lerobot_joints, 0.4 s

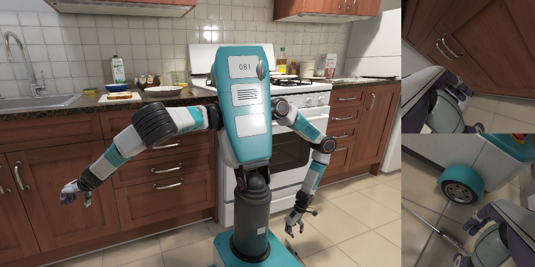R joints 4 58 -72 79 -23 2 26, 40 -339 134, -15 -26 -95, 17 95 -28, 40, tips 15 20 122, 24 75 123, 7 75 122, -9 31 78, -18 32 70. L joints 96 147 -116 109 19 -5 79, 149 701 569, 16 18 -97, -65 -72 -24, 50, tips 15 -15 122, 21 -80 123, 4 -80 123, -12 -81 119, -28 -82 106. Torso joints 63. Camera -666 467 1075, 89 -31 -32, -34 -94 -3
{"right_j1.pos": 3.9, "right_j2.pos": 57.7, "right_j3.pos": -72.5, "right_j4.pos": 79.1, "right_j5.pos": -23.1, "right_j6.pos": 1.5, "right_j7.pos": 25.9, "right_grip.pos": 43, "right_thumb_x.pos": 15.4, "right_thumb_y.pos": 19.8, "right_thumb_z.pos": 122.0, "right_index_x.pos": 23.6, "right_index_y.pos": 75.1, "right_index_z.pos": 123.1, "right_middle_x.pos": 6.7, "right_middle_y.pos": 75.5, "right_middle_z.pos": 122.5, "right_ring_x.pos": -9.1, "right_ring_y.pos": 31.4, "right_ring_z.pos": 78.3, "right_little_x.pos": -18.3, "right_little_y.pos": 31.9, "right_little_z.pos": 70.3, "left_j1.pos": 95.6, "left_j2.pos": 146.6, "left_j3.pos": -115.6, "left_j4.pos": 109.1, "left_j5.pos": 18.8, "left_j6.pos": -4.8, "left_j7.pos": 78.8, "left_grip.pos": 53, "left_thumb_x.pos": 14.9, "left_thumb_y.pos": -15.1, "left_thumb_z.pos": 121.5, "left_index_x.pos": 21.3, "left_index_y.pos": -79.8, "left_index_z.pos": 122.7, "left_middle_x.pos": 4.4, "left_middle_y.pos": -79.5, "left_middle_z.pos": 123.0, "left_ring_x.pos": -12.3, "left_ring_y.pos": -80.6, "left_ring_z.pos": 119.3, "left_little_x.pos": -27.9, "left_little_y.pos": -82.2, "left_little_z.pos": 106.3, "t1.pos": 62.6}

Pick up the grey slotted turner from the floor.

{"right_j1.pos": 3.6, "right_j2.pos": 50.7, "right_j3.pos": -68.5, "right_j4.pos": 67.9, "right_j5.pos": -24.2, "right_j6.pos": 8.8, "right_j7.pos": 23.4, "right_grip.pos": 39, "right_thumb_x.pos": 15.4, "right_thumb_y.pos": 20.8, "right_thumb_z.pos": 122.0, "right_index_x.pos": 23.6, "right_index_y.pos": 73.5, "right_index_z.pos": 123.1, "right_middle_x.pos": 6.7, "right_middle_y.pos": 74.5, "right_middle_z.pos": 122.5, "right_ring_x.pos": -8.1, "right_ring_y.pos": 31.4, "right_ring_z.pos": 78.3, "right_little_x.pos": -18.3, "right_little_y.pos": 31.9, "right_little_z.pos": 71.3, "left_j1.pos": 95.6, "left_j2.pos": 146.5, "left_j3.pos": -115.6, "left_j4.pos": 109.2, "left_j5.pos": 18.9, "left_j6.pos": -5.0, "left_j7.pos": 78.7, "left_grip.pos": 54, "left_thumb_x.pos": 14.9, "left_thumb_y.pos": -15.1, "left_thumb_z.pos": 121.3, "left_index_x.pos": 21.4, "left_index_y.pos": -80.2, "left_index_z.pos": 122.7, "left_middle_x.pos": 4.4, "left_middle_y.pos": -79.3, "left_middle_z.pos": 122.9, "left_ring_x.pos": -12.4, "left_ring_y.pos": -81.3, "left_ring_z.pos": 119.3, "left_little_x.pos": -28.2, "left_little_y.pos": -81.5, "left_little_z.pos": 106.4, "t1.pos": 62.5}
